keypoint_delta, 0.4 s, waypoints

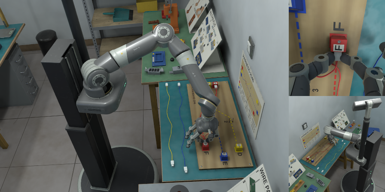R 188 1284 986, -4 100 -3, -100 -4 0, 9, tips 0 -16 175, 30 94 176, 0 16 178, -30 95 176. Base. Camera 2130, -7 68 73, 99 11 0

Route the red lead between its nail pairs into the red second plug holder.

R500500500510501501491500501t500494500i500501500m500505501r500500500 B500500500
